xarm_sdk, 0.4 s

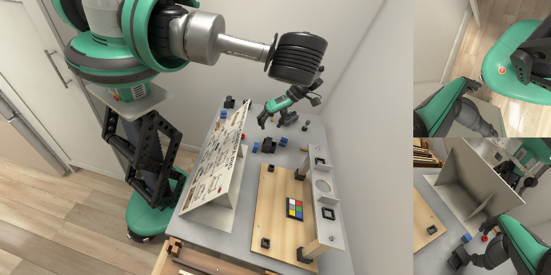R 323 -438 959, 0 -5 -100, -67 74 -4, 52, tips 15 13 125, 24 81 126, 6 81 125, -10 40 66, -21 39 60. L 70 270 516, -64 5 -76, -74 23 64, 96, tips 15 12 123, 21 -106 124, 4 -106 125, -13 -107 122, -28 -104 102. Base. Camera -311 -604 1484, 54 44 -72, 65 -76 3
right.set_servo_cartesian([323.2, -438.1, 959.1, -177.9, -2.0, -137.7])
right.set_gripper_position(465)
right.move_thumb(15.3, 13.2, 124.6)
right.move_index(23.7, 80.9, 125.5)
right.move_middle(6.4, 80.5, 125.2)
right.move_ring(-9.9, 40.1, 66.1)
right.move_little(-21.3, 38.8, 59.6)
left.set_servo_cartesian([69.7, 270.4, 516.2, 140.2, -6.1, -102.0])
left.set_gripper_position(850)
left.move_thumb(15.1, 12.1, 123.1)
left.move_index(21.1, -105.7, 124.2)
left.move_middle(4.0, -106.2, 125.3)
left.move_ring(-12.5, -106.9, 121.6)
left.move_little(-28.2, -104.4, 102.2)
base.move(0.0, 0.0, 0.0)

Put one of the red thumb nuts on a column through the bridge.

right.set_servo_cartesian([326.1, -383.2, 921.3, -178.6, -1.3, -120.0])
right.set_gripper_position(463)
right.move_thumb(15.4, 13.0, 124.6)
right.move_index(23.6, 80.8, 125.5)
right.move_middle(5.6, 80.7, 125.2)
right.move_ring(-10.0, 40.3, 66.0)
right.move_little(-21.0, 38.9, 59.7)
left.set_servo_cartesian([69.8, 270.3, 516.2, 140.2, -6.1, -102.0])
left.move_thumb(15.0, 12.0, 123.1)
left.move_index(21.1, -105.6, 124.2)
left.move_middle(3.9, -106.2, 125.3)
